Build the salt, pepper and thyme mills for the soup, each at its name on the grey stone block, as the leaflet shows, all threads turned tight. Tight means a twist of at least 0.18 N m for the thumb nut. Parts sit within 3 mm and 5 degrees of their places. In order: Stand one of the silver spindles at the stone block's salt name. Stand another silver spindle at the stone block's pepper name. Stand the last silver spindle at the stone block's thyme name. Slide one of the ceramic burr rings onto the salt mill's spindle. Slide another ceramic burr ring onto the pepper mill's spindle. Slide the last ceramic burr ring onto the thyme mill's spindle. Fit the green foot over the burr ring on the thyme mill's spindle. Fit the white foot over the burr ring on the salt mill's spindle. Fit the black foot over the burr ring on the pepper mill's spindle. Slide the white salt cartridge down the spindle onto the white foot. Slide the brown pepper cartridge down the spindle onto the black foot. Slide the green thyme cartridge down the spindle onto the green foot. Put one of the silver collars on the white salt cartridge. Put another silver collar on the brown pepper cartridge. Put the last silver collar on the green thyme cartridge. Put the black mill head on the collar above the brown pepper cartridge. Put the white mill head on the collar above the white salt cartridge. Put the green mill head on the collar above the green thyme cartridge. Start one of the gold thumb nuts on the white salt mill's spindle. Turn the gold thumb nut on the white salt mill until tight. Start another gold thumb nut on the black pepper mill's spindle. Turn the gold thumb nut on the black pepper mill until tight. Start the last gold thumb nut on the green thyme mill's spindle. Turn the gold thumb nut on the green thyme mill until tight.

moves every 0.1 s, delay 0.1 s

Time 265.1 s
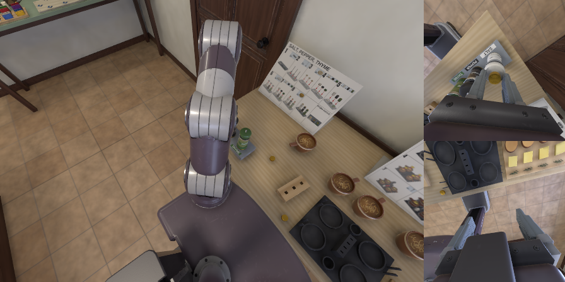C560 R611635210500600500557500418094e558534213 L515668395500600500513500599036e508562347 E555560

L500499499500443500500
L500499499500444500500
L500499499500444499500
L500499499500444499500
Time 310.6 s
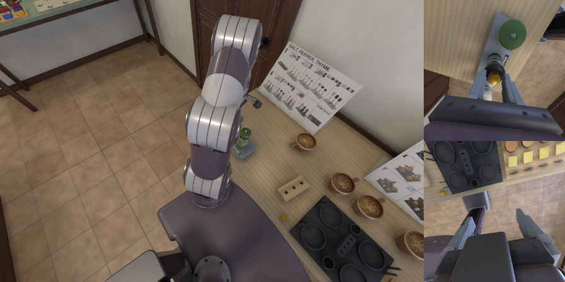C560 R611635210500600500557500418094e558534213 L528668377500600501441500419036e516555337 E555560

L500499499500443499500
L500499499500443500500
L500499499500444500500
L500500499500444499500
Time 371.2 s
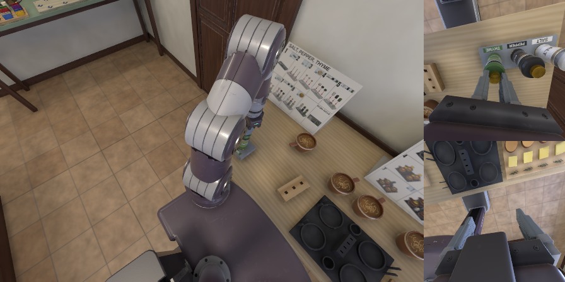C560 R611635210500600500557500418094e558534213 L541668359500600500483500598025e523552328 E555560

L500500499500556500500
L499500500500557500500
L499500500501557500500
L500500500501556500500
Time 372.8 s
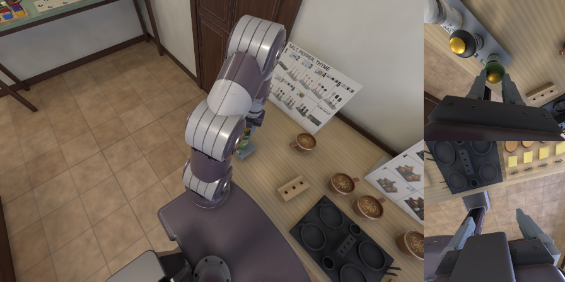C560 R611635210500600500557500418094e558534213 L541668359499600500595501468036e523552328 E555560

L500499500500496499500
L500499500500477499500
L499499499500457500500
L499499499500447500500
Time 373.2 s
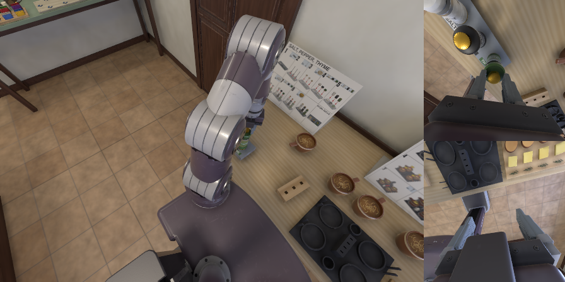C560 R611635210500600500557500418094e558534213 L541668360500600500600500490036e523552329 E555560

L500499499500445499500
L500500500499445499500
L499500500499445500500
L499499500500445500500
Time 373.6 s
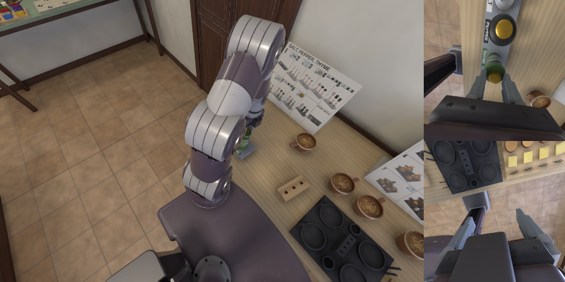C560 R611635210500600500557500418094e558534213 L541668360500600500576500565036e523552329 E555560

L500499499500445500500
L500499499500445499500
L500499499500445499500
L499500499499445500500
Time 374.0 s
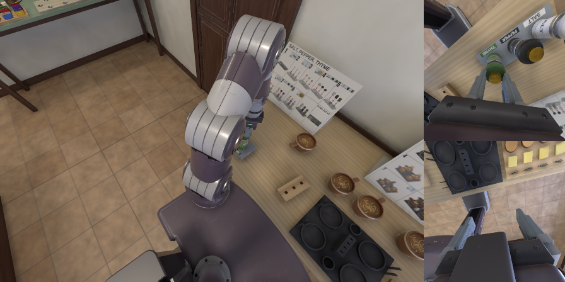C560 R611635210500600500557500418094e558534213 L541668360500600501505499600036e523552328 E555560

L499500500499445500500
L500499500500445499500
L500499500500445499500
L500499499499445499500
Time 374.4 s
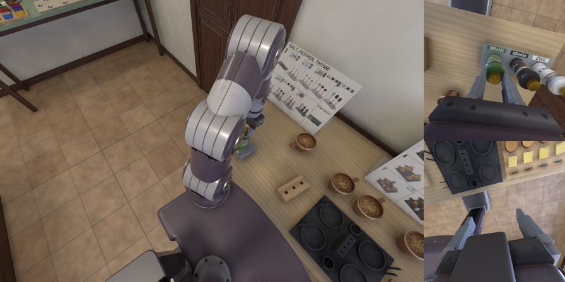C560 R611635210500600500557500418094e558534213 L541668359500600501431500572036e523552328 E555560

L499500499499444500500
L499500499500445500500
L500499500500445499500
L500499500500445499500
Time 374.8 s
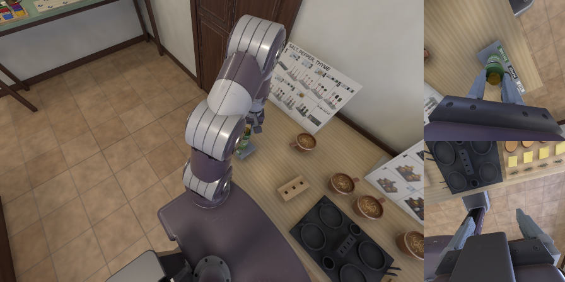C560 R611635210500600500557500418094e558534213 L541668359500600500400500499036e523552329 E555560

L500499500500445500500
L500499499500445500500
L500499499500445499500
L499500499500445499500
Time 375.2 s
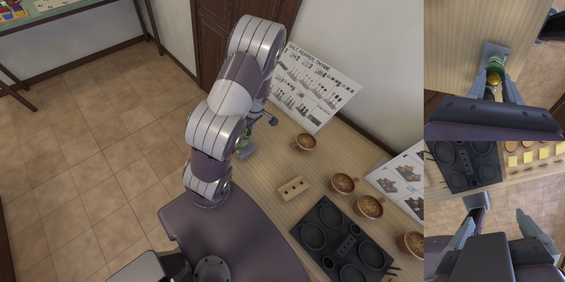C560 R611635210500600500557500418094e558534213 L541668359500600500432500427036e523552329 E555560

L499500500500445499500
L499499500500445499500
L500499499500448499500
L500499499500467500500
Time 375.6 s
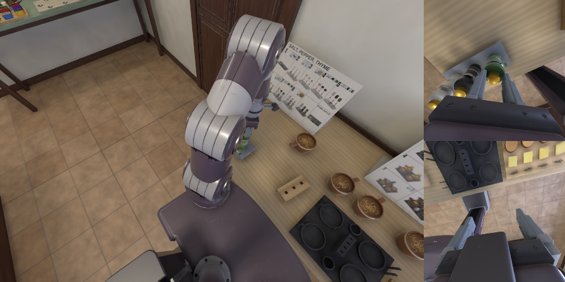C560 R611635210500600500557500418094e558534213 L541668360500600500506500400036e523552329 E555560

hold
hold
L499500500500500500476
hold
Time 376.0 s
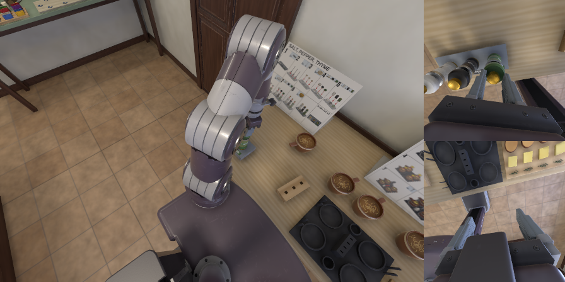C560 R611635210500600500557500418094e558534213 L541668359500600500525500403036e523552328 E555560

hold
L500499499
hold
hold
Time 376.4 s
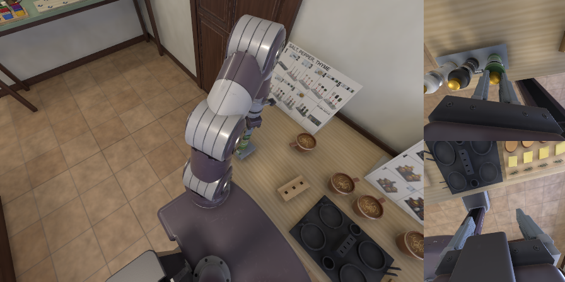C560 R611635210500600500557500418094e558534213 L541668360500600500526500403025e523552329 E555560

L500499499500519500500
L499499499500538500500
L499499499500546500500
L500499499500547500500
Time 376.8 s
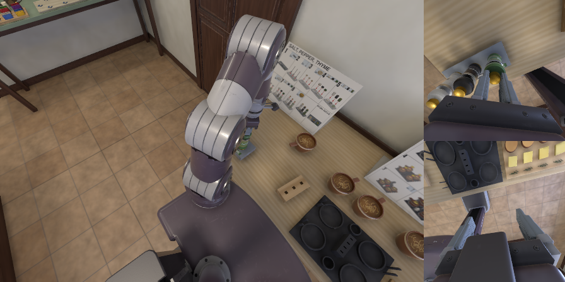C560 R611635210500600500557500418094e558534213 L541668359500600500490500400025e523552328 E555560

L500499500500547500500
L500499500500546500500
L500499500500546500500
L500499499501546500500
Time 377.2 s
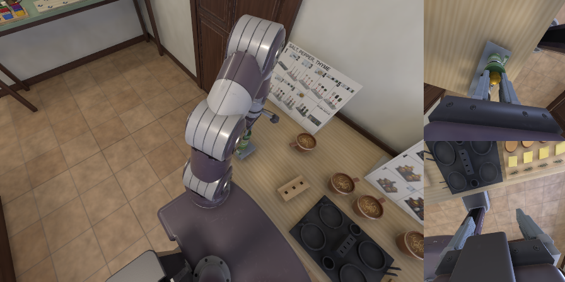C560 R611635210500600500557500418094e558534213 L541668359500600500430500429025e523552329 E555560

L500499499501546500500
L500499500501545500500
L500499500500539500500
L500499500500531500500
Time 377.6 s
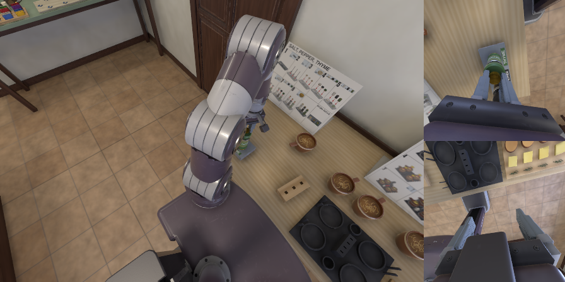C560 R611635210500600500557500418094e558534213 L541668360500600500401500488025e523552329 E555560

L500499499500527500500
L500499499500527500500
L500499499500527499500
L500499499500527499500
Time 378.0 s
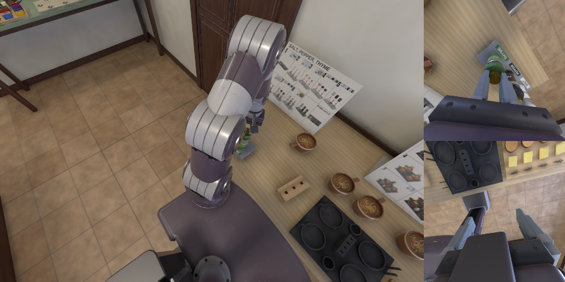C560 R611635210500600500557500418094e558534213 L541668359499600500404499529025e523552329 E555560

L500499499500527500500
L500499499500526500500
L500499499500520500500
L500499499500513499500
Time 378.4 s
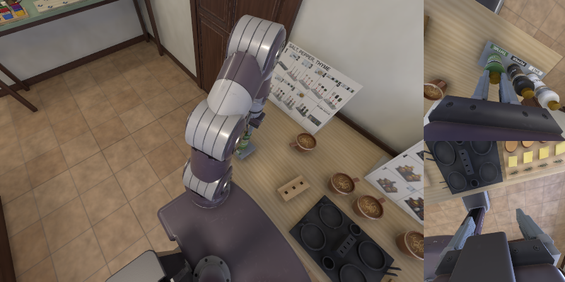C560 R611635210500600500557500418094e558534213 L541669360500600500421500562025e523552329 E555560

L500499499500510499500
L499499499500509500500
L500499499500509500500
L500499499500509500500
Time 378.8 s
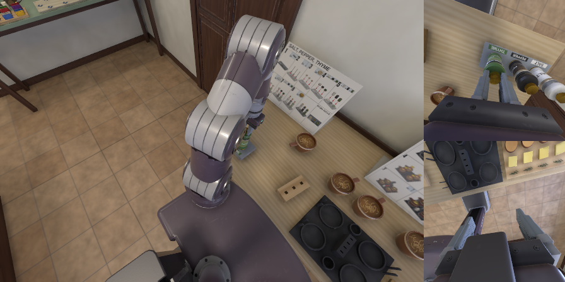C560 R611635210500600500557500418094e558534213 L541669360500600500431500573025e523552329 E555560

L500499499500509500500
L500499499500509500500
L499499499500509500500
L499499499500510500500
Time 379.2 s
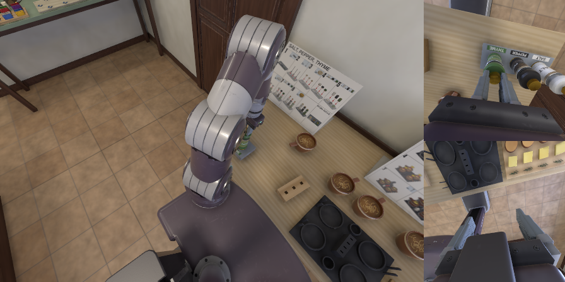C560 R611635210500600500557500418094e558534213 L541669360500600500441500581025e523552329 E555560

L500499499500510500500
L500499499500509500500
L500499499500509500500
L499499499500509500500
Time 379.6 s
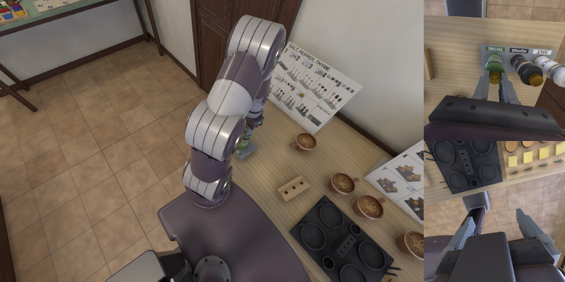C560 R611635210500600500557500418094e558534213 L541669359500600500452500588025e523552329 E555560

L499499499500510500500
L499499499500510500500
L500499499500509500500
L500499499500510500500
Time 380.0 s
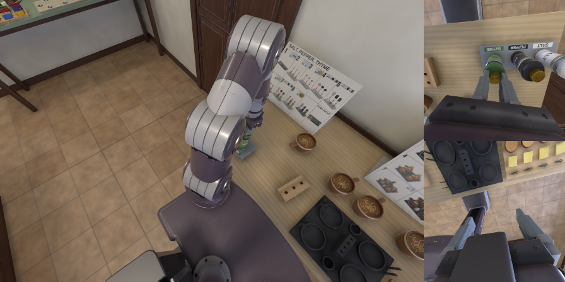C560 R611635210500600500557500418094e558534213 L541669359500600500465500594025e523552329 E555560

L500499499500517500500
L500499499500522500500
L500499499500519500500
L499499499500514500500
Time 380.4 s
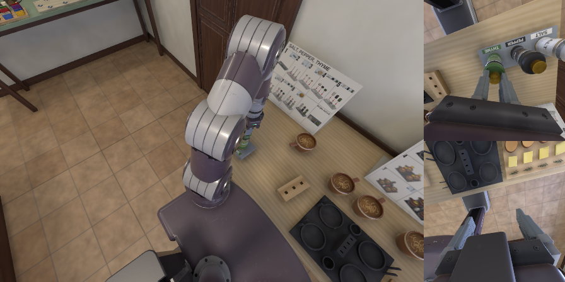C560 R611635210500600500557500418094e558534213 L541669359500600500488500599025e523552329 E555560

L499499499500511500500
L499499499500509500500
L500499499500509500500
L500499499500510500500
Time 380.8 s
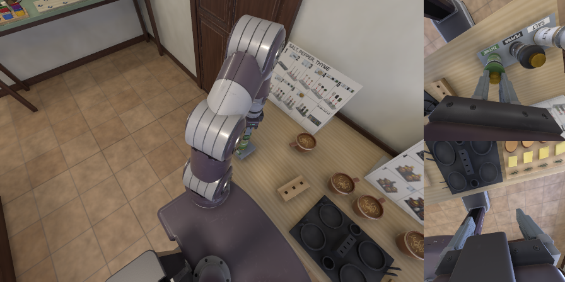C560 R611635210500600500557500418094e558534213 L541669359500600500503500600025e523552329 E555560

L499499499500499500500
hold
hold
hold
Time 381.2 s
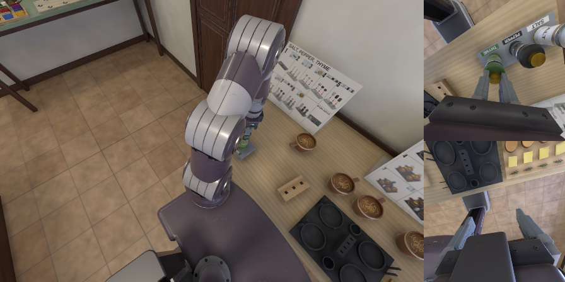C560 R611635210500600500557500418094e558534213 L541669359500600500504500600025e523552329 E555560

hold
L500499499500499500513
hold
L500499500500500500500
hold
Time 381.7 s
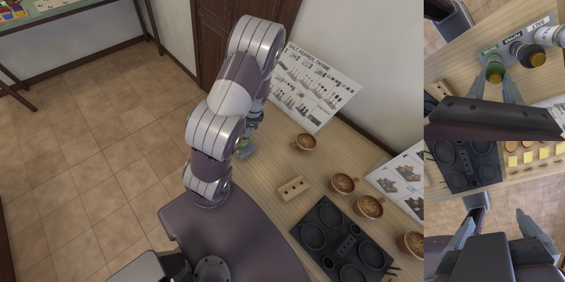C560 R611635210500600500557500418094e558534213 L541668359500600500503500600038e523552329 E555560

hold
hold
L499494499
L499486499
L498473497
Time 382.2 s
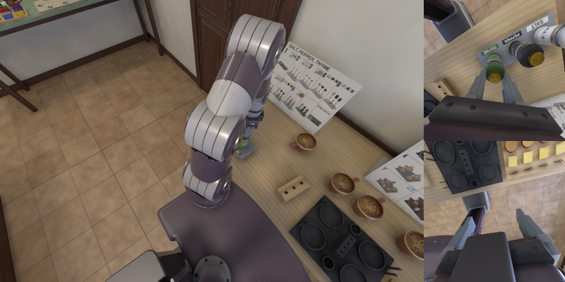C560 R611635210500600500557500418094e558534213 L541667359500600500503500600038e522551328 E555560

L497463495
L494460488
L491462484
L491472485
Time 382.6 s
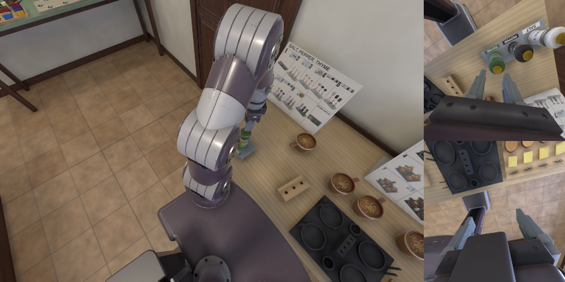C560 R611635210500600500557500418094e558534213 L539652356500600501503499600038e517544319 E555560

L494483490
L497493495
hold
hold
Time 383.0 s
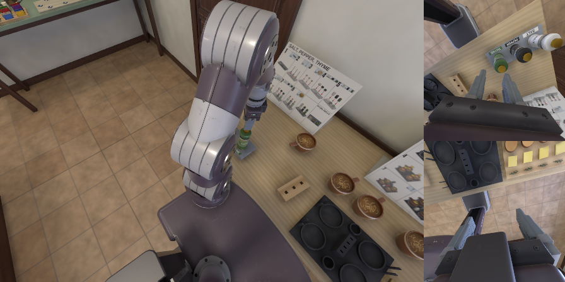C560 R611635210500600500557500418094e558534213 L537646353500600501503499600038e513539311 E555560

L500499500
hold
hold
hold
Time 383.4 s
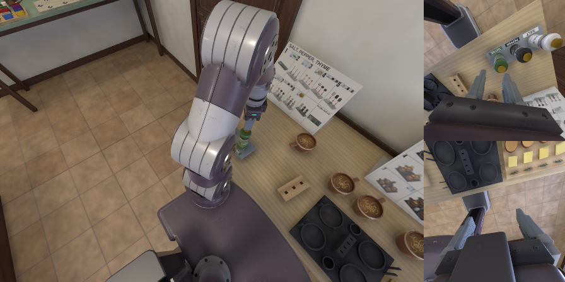C560 R611635210500600500557500418094e558534213 L537646353500600500503500600038e513539311 E555560

hold
hold
hold
hold
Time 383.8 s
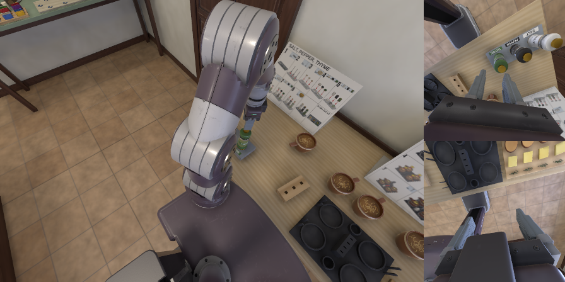C560 R611635210500600500557500418094e558534213 L537646353500600500503500600038e513539311 E555560

hold
hold
hold
hold
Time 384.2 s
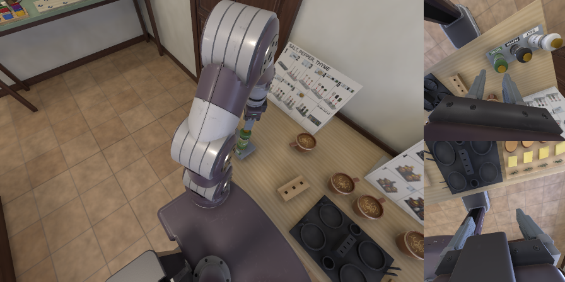C560 R611635210500600500557500418094e558534213 L537646353500600500503500600038e513539311 E555560

done
